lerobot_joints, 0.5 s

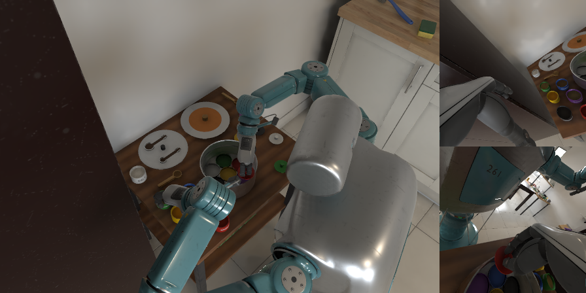R joints 94 49 -80 123 109 -67 -40, 377 -98 134, -1 -1 -100, -35 94 0, 6, tips 16 36 124, 24 57 125, 6 57 125. L joints 120 59 -59 139 93 -107 77, 397 217 321, 0 0 -100, -100 0 0, 96, tips 15 12 123, 21 -106 124, 4 -106 125. Torso joints 189. Base. Camera 103 508 1116, 32 -52 -79, -85 -53 0
{"right_j1.pos": 94.1, "right_j2.pos": 48.6, "right_j3.pos": -79.9, "right_j4.pos": 123.1, "right_j5.pos": 109.2, "right_j6.pos": -66.9, "right_j7.pos": -39.9, "right_grip.pos": 6, "right_thumb_x.pos": 15.7, "right_thumb_y.pos": 36.3, "right_thumb_z.pos": 124.0, "right_index_x.pos": 24.1, "right_index_y.pos": 57.1, "right_index_z.pos": 125.0, "right_middle_x.pos": 5.9, "right_middle_y.pos": 57.4, "right_middle_z.pos": 125.1, "left_j1.pos": 120.1, "left_j2.pos": 58.8, "left_j3.pos": -59.1, "left_j4.pos": 138.6, "left_j5.pos": 92.7, "left_j6.pos": -106.5, "left_j7.pos": 77.3, "left_grip.pos": 100, "left_thumb_x.pos": 15.2, "left_thumb_y.pos": 12.0, "left_thumb_z.pos": 123.1, "left_index_x.pos": 21.2, "left_index_y.pos": -105.7, "left_index_z.pos": 124.2, "left_middle_x.pos": 4.1, "left_middle_y.pos": -106.2, "left_middle_z.pos": 125.3, "t1.pos": 188.9, "forward.pos": 0.0, "left.pos": 0.0, "turn_left.pos": 0.0}

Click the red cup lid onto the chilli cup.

{"right_j1.pos": 93.6, "right_j2.pos": 21.5, "right_j3.pos": -83.8, "right_j4.pos": 107.4, "right_j5.pos": 105.1, "right_j6.pos": -66.0, "right_j7.pos": -41.4, "right_grip.pos": 0, "right_thumb_x.pos": 16.7, "right_thumb_y.pos": 50.2, "right_thumb_z.pos": 119.0, "right_index_x.pos": 22.3, "right_index_y.pos": 51.0, "right_index_z.pos": 123.0, "right_middle_x.pos": 5.7, "right_middle_y.pos": 50.9, "right_middle_z.pos": 122.3, "left_j1.pos": 120.1, "left_j2.pos": 58.9, "left_j3.pos": -59.1, "left_j4.pos": 138.7, "left_j5.pos": 92.7, "left_j6.pos": -106.5, "left_j7.pos": 77.3, "left_grip.pos": 100, "left_thumb_x.pos": 15.2, "left_thumb_y.pos": 12.0, "left_thumb_z.pos": 123.1, "left_index_x.pos": 21.2, "left_index_y.pos": -105.7, "left_index_z.pos": 124.2, "left_middle_x.pos": 4.1, "left_middle_y.pos": -106.2, "left_middle_z.pos": 125.3, "t1.pos": 188.9, "forward.pos": 0.0, "left.pos": 0.0, "turn_left.pos": 0.0}
